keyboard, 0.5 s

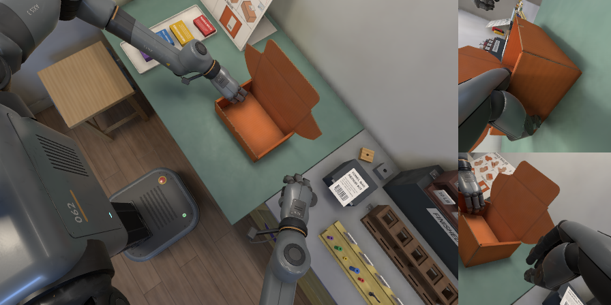R 203 653 59, 14 91 38, 32 -40 86, 7, tips 16 35 124, 24 58 125, 6 58 125, -14 59 121. L 69 791 410, 46 86 21, -61 13 78, 3, tips 13 -40 121, 25 -58 124, 6 -61 123, -14 -63 121. Base. Camera 1595, 5 97 23, 100 -6 0

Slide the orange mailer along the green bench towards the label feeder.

R> a1 L> a1 r1 x3 index -1 1 -1 middle 0 2 -1 B -1 0 0.0
